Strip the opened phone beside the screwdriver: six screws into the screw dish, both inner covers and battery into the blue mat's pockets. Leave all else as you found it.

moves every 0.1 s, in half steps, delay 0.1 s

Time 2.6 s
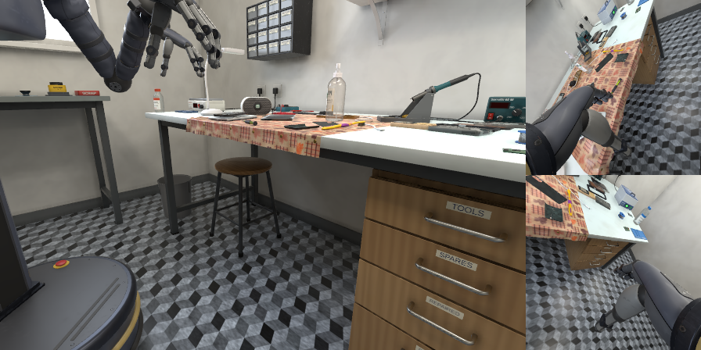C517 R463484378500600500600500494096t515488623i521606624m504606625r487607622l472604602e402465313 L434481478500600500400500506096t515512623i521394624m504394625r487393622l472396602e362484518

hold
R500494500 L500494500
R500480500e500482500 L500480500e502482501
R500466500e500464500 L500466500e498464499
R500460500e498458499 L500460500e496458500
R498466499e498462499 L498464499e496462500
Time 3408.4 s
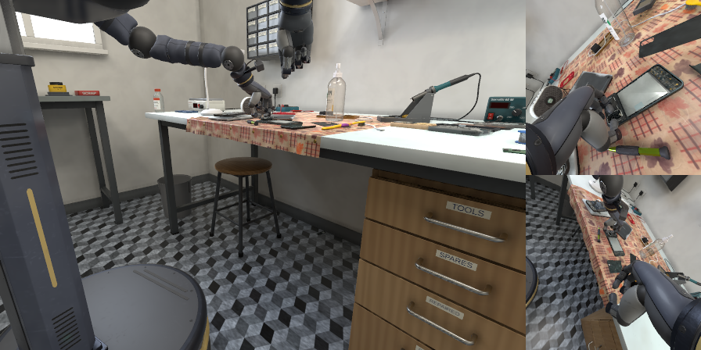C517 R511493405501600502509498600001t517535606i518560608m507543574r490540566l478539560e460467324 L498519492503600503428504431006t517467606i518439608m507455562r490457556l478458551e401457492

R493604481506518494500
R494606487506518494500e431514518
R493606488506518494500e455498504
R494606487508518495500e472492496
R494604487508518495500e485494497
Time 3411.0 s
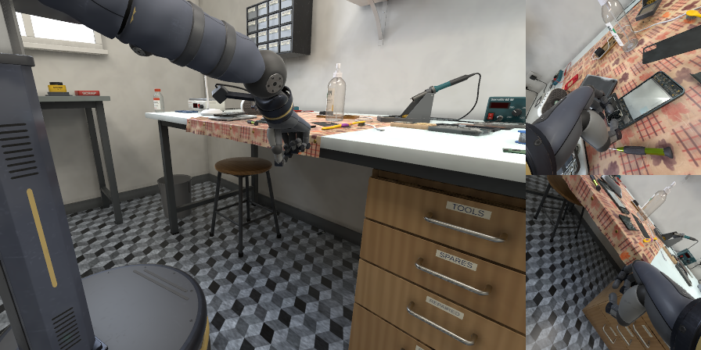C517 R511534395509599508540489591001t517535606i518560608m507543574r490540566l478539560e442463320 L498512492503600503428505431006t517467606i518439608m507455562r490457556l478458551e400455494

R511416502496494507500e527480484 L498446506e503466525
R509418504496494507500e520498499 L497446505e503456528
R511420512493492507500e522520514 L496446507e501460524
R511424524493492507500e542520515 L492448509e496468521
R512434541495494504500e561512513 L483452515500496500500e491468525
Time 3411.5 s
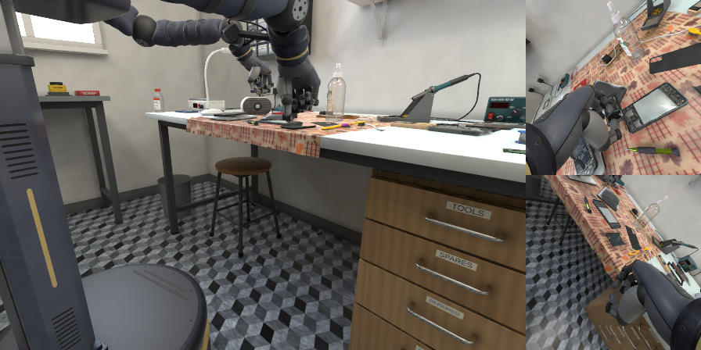C517 R514511396502600502534497594001t517535606i518560608m507543574r490540566l478539560e449461318 L498498494503600503428505431006t517467606i518439608m507455562r490457556l478458551e400446500

R511446557499494502500 L474458519500492500500e483474527
R509458570500494500500 L460470524499486502500e474486526
R507466578500496500500 L446480532499480502500e465492528
R506470580500496500500 L437490535500476500500e459490531
R506472580500496500500 L433496538500474500500e456494528
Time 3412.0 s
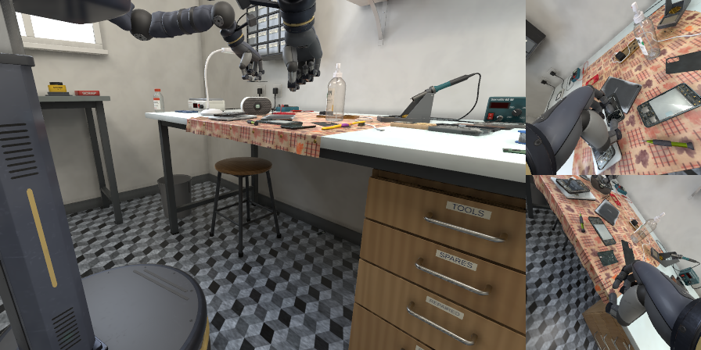C517 R516497412500600500529500596001t517535606i518560608m507543574r490540566l478539560e468465324 L488488500503600504435504424006t517467606i518439608m507455562r490457556l478458551e394441508

R507472578500496500500 L433498538500476500500e453500525
R507472578 L434498536499476502500e453504522
R507472578502496501500 L434498536499476502500e455504518
R506472580 L433500538500476500500e453504517
R506472580501496498500 L433498538500476500500e451502516
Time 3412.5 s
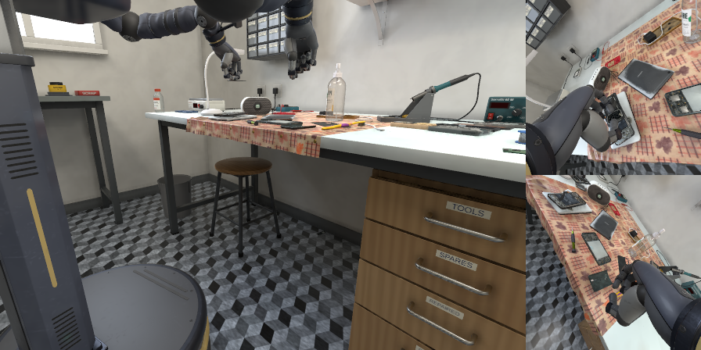C517 R518489434500600500525501597001t517535606i518560608m507543574r490540566l478539560e491466339 L470487510502600504455504411006t517467606i518439608m507455562r490457556l478458551e381441515

R507472578501496498500 L433498538499476502500e453502515
R505472577500496500500 L433498538501476503500e454500513
R506472580502496501500 L435498539502476501500e453500510
R506470580503496499500 L436498537500476500500e451500509
R506472573503496499500 L434498536499476502500e450500508
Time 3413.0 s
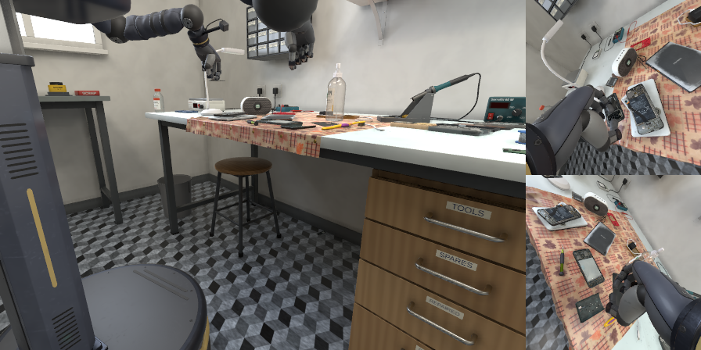C517 R520481456500600499522501598001t517535606i518560608m507543574r490540566l478539560e507464360 L451486521501600505477505403006t517467606i518439608m507455562r490457556l478458551e367441518

R502482544 L431498537499476502500e451498506
R500494514 L433498538500476500500e449496505
L434496536500476500500e450496504
R499500497500500500500 L439496532500478500500e456496502
L463498521500486500500
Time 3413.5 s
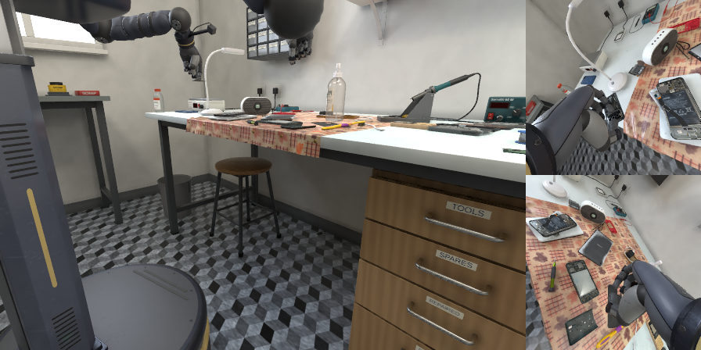C517 R521478466500600500520500598001t517535606i518560608m507543574r490540566l478539560e511465371 L432485531500600504500504400006t517467606i518439608m507455562r490457556l478458551e353441520

hold
L500500500
hold
hold
hold
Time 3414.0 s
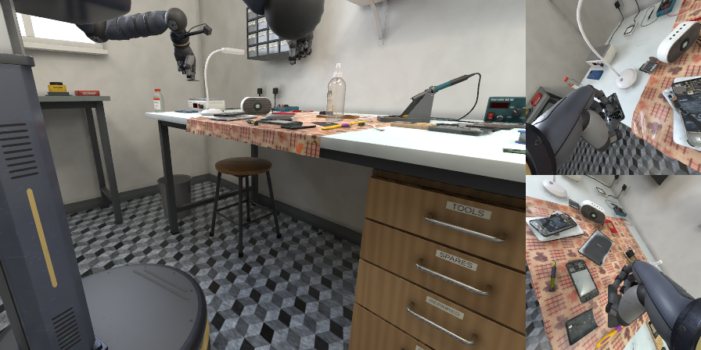C517 R521478466500600500520500598001t517535606i518560608m507543574r490540566l478539560e511465371 L427485534500600504506504400006t517467606i518439608m507455562r490457556l478458551e349440520

hold
R500502500
hold
hold
R498500499
